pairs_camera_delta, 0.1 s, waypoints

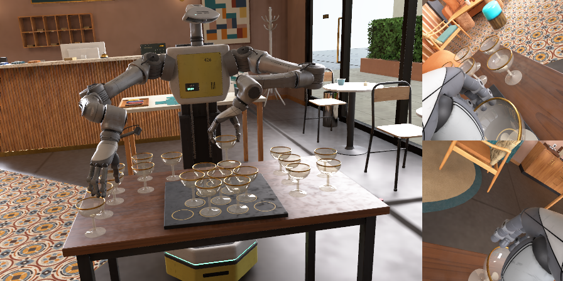R -331 149 1221, 6 96 28, -26 28 -92, 98, tips 9 -6 134, 25 108 135, 6 109 135, -12 108 131. L 62 -6 1544, 6 96 28, 100 -4 -8, 81, tips 11 -3 134, 25 -100 136, 6 -101 136, -11 -96 131. Base. Camera 609, -6 -96 -27

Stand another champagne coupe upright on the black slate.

R: position x=-35 y=+9 z=-15 rotation rx=-0.6 ry=-1.5 rz=-0.1 grip=+1 thumb thumb_x=+0 thumb_y=-1 thumb_z=+0 index index_x=+0 index_y=+0 index_z=+0 middle middle_x=+0 middle_y=+0 middle_z=+0 ring ring_x=+0 ring_y=-1 ring_z=+0 | L: position x=-38 y=+26 z=-25 rotation rx=-0.6 ry=-0.7 rz=+0.2 grip=-15 thumb thumb_x=-1 thumb_y=-18 thumb_z=+0 index index_x=-1 index_y=+10 index_z=+1 middle middle_x=+0 middle_y=+7 middle_z=+0 ring ring_x=+0 ring_y=+3 ring_z=+0 | base forward=+0 left=+0 turn_left=+0.0
